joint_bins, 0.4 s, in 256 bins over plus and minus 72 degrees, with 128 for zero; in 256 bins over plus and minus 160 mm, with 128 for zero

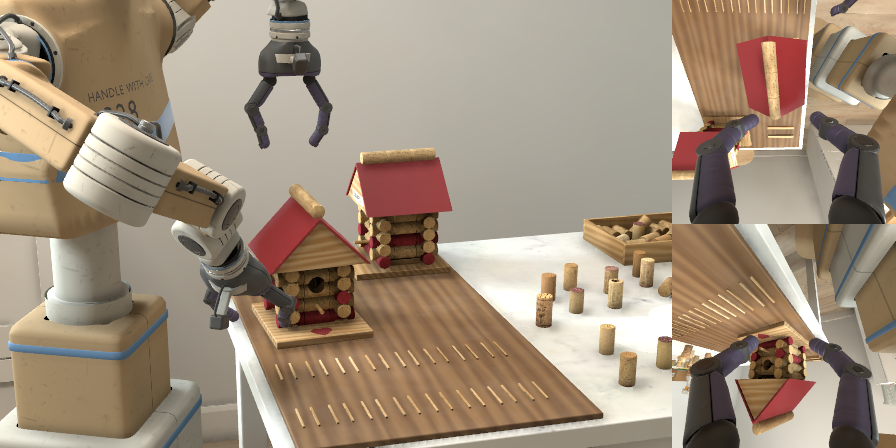R joints 79 38 -114 124 -25 -17 -19, 280 -55 90, 5 65 -76, -100 8 0, 60, tips 0 -38 146, 0 38 147. L joints 138 20 -108 127 -61 35 -132, 277 150 298, -2 -1 -100, -88 -48 2, 60, tips 0 39 146, 0 -38 146. Torso joints 494. Base. Camera 706 -1444 658, -21 93 -29, 98 22 -1

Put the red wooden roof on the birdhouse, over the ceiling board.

done
